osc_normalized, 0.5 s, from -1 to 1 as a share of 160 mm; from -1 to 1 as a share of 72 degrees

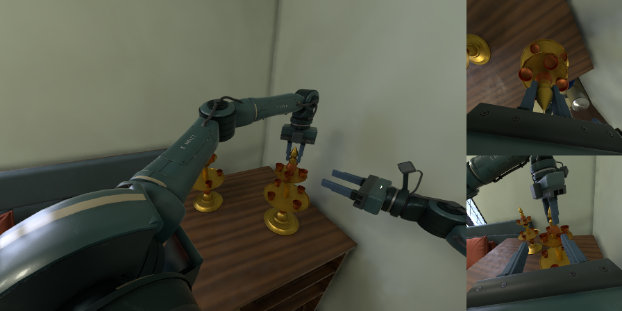R 565 160 342, 3 100 -7, 100 -3 0, 65. L 601 306 340, -1 0 -100, 40 -92 0, 28. Base. Head 49 27. Camera 90 69 619, 59 67 -46, 75 -66 0

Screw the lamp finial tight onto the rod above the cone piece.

[0.000, 0.000, 0.000, 0.000, 0.000, 0.000, -0.19, -0.001, 0.002, -0.002, -0.003, -0.001, -0.835, 1.00, 0.000, 0.000, 0.000, 0.000, 0.000]
